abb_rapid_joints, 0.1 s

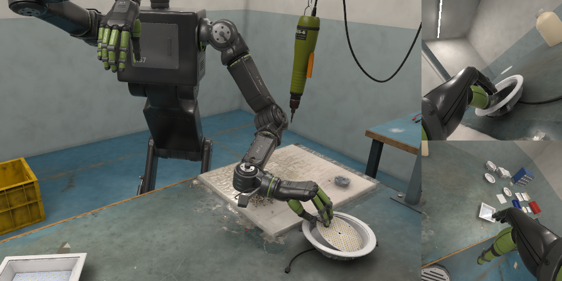R joints 112 11 -78 102 -103 102 -91, 424 45 406, 0 0 -100, 100 0 0, 96, tips 15 -12 123, 21 106 124, 4 106 125, -13 107 122, -28 104 102. L joints 15 35 -25 80 -45 -86 98, 486 541 53, 20 69 -69, -20 -66 -72, 0, tips 15 -37 124, 21 -51 125, 4 -52 125, -12 -49 121, -28 -49 109. Torso joints 461. Camera 1239 382 591, -90 -15 -41, -17 99 2
T_ROB_R: MoveAbsJ [112.0,10.7,-77.8,102.4,-102.7,102.0,-91.3], vmax, fine, tool0;
T_ROB_R: g_MoveTo 96.0;
T_ROB_R: Set_thumb [14.9,-12.0,123.1];
T_ROB_R: Set_index [21.1,105.6,124.2];
T_ROB_R: Set_middle [3.9,106.3,125.3];
T_ROB_R: Set_ring [-12.6,106.7,121.6];
T_ROB_R: Set_little [-28.2,104.3,102.2];
T_ROB_L: MoveAbsJ [15.3,35.5,-25.1,79.8,-45.2,-86.5,97.6], vmax, fine, tool0;
T_ROB_L: g_MoveTo 0.0;
T_ROB_L: Set_thumb [14.6,-37.3,124.2];
T_ROB_L: Set_index [20.6,-51.2,125.0];
T_ROB_L: Set_middle [4.3,-52.1,125.3];
T_ROB_L: Set_ring [-12.2,-49.5,121.4];
T_ROB_L: Set_little [-27.7,-49.2,109.3];
Set_torso [461.1];

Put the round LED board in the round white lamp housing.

T_ROB_R: MoveAbsJ [112.0,10.7,-77.8,102.3,-102.7,102.0,-91.3], vmax, fine, tool0;
T_ROB_L: MoveAbsJ [15.4,35.6,-24.2,81.0,-43.0,-86.9,95.7], vmax, fine, tool0;
T_ROB_L: Set_thumb [15.6,-46.3,121.2];
T_ROB_L: Set_index [20.6,-45.2,122.0];
T_ROB_L: Set_middle [4.4,-49.9,124.0];
T_ROB_L: Set_ring [-11.4,-46.6,120.2];
T_ROB_L: Set_little [-27.6,-49.2,109.3];
